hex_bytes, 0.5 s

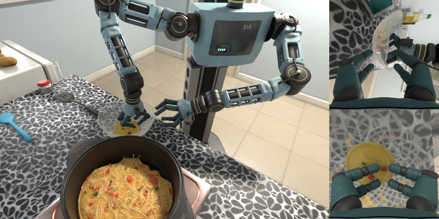R -107 611 636, -2 100 2, 87 1 50, 14, tips 19 -15 109, 19 15 109, -19 15 109, -19 -14 109. L 10 541 620, -91 41 2, -41 -91 1, 46, tips 19 31 131, 19 -31 131, -19 -31 131, -19 31 131. Camera 635, 3 63 77, 100 -4 0

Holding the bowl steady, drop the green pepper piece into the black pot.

85A72880587B903572E0880080080080080080080080080080080080080B7CA95C800800800C018007A48018008548018008548018007AC801
